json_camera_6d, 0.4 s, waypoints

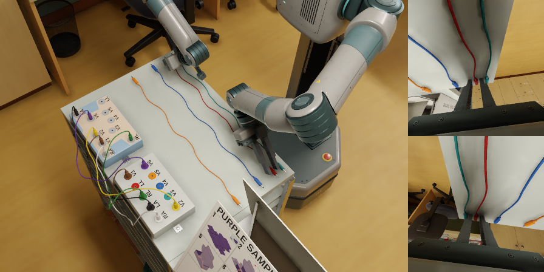R -134 -293 1674, -42 -8 90, -81 49 -33, 22. L 219 104 1406, 42 87 26, 81 -49 33, 22. Base. Camera 1241, 0 -56 -83
{"right": {"position": [-0.134, -0.293, 1.674], "rotation": [0.419, 0.868, 0.268, -0.805, 0.491, -0.332], "gripper": 0.022}, "left": {"position": [0.219, 0.104, 1.406], "rotation": [-0.417, -0.072, 0.906, 0.807, -0.487, 0.332], "gripper": 0.022}, "base": [0.000, 0.000, 0.000]}

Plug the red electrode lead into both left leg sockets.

{"right": {"position": [-0.134, -0.292, 1.677], "rotation": [0.419, 0.868, 0.267, -0.805, 0.491, -0.333], "gripper": 0.000}, "left": {"position": [0.220, 0.105, 1.408], "rotation": [-0.416, -0.073, 0.906, 0.807, -0.488, 0.332], "gripper": 0.000}, "base": [0.000, 0.000, 0.000]}
